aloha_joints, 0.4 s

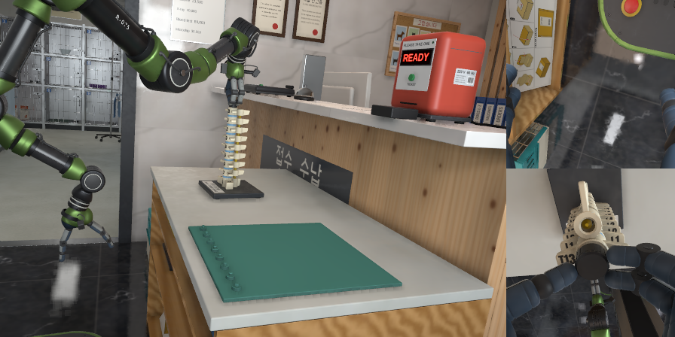R joints -35 52 68 31 -93 135, 608 209 1039, 0 -1 -100, -3 -100 1, 23, tips 0 -20 127, 12 21 130, -12 19 130. L joints 4 -33 92 0 -85 0, 165 227 548, 24 2 -97, -97 -7 -24, 126, tips 0 75 145, 12 -74 147, -12 -74 147. Torso joints 583. Base. Camera 172 -1076 1118, 38 90 -21, 93 -36 9
[0.066, -0.583, 1.610, 0.003, -1.477, 0.007, 1.00, 0.000, 0.075, 0.145, 0.012, -0.074, 0.147, -0.012, -0.074, 0.147, -0.603, 0.915, 1.178, 0.535, -1.630, 2.365, 0.18, 0.000, -0.020, 0.127, 0.012, 0.021, 0.130, -0.012, 0.019, 0.130, 0.583, 0.000, 0.000, 0.000]

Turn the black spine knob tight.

[0.067, -0.583, 1.610, 0.003, -1.477, 0.007, 1.00, 0.000, 0.075, 0.145, 0.012, -0.074, 0.147, -0.012, -0.074, 0.147, -0.580, 1.070, 0.866, 0.739, -1.895, 1.749, 0.18, 0.000, -0.023, 0.129, 0.012, 0.017, 0.130, -0.012, 0.018, 0.131, 0.583, 0.000, 0.000, 0.000]
